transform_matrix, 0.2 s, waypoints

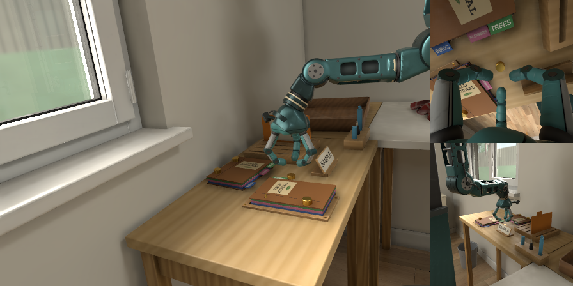R 432 -37 42, 1 1 -100, -98 -19 -1, 33, tips 0 -25 137, 21 12 136, -22 12 136. Base. Camera 509 811 374, 14 -95 -28, -99 -11 -12
matrix: 0.188 -0.982 0.007 0.432 -0.982 -0.188 0.008 -0.037 -0.007 -0.008 -1.000 0.042; gripper: 0.033; thumb: 0.000 -0.025 0.137; index: 0.021 0.012 0.136; middle: -0.022 0.012 0.136
base: 0.000 0.000 0.000

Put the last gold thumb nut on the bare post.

matrix: 0.192 -0.981 0.002 0.434 -0.981 -0.192 0.007 -0.038 -0.006 -0.003 -1.000 0.028; gripper: 0.032
